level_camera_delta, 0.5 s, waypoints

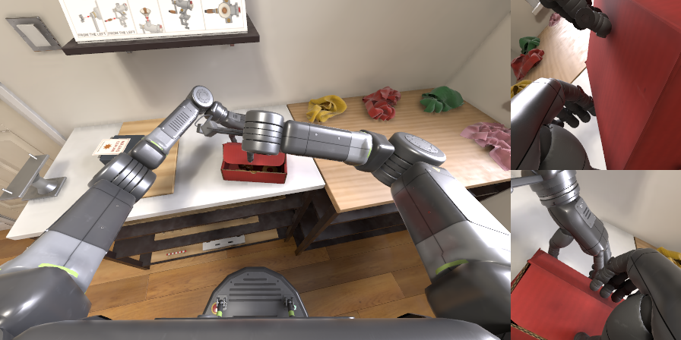R -13 394 369, -9 99 12, 8 -12 99, 50, tips 15 14 124, 21 79 125, 4 78 125, -12 80 121, -27 82 109. L -32 483 484, 20 98 3, -98 20 4, 65, tips 14 -7 124, 21 -86 126, 4 -87 126, -12 -87 121, -27 -89 109. Base. Camera 536, 0 80 59, 100 0 0

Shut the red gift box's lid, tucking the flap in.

R501521505527500498498t500502501i500501500m501500500r500500500l500500500 L500500499500500500502t500500500i500499500m500500500r500500500l500500500 B500500500
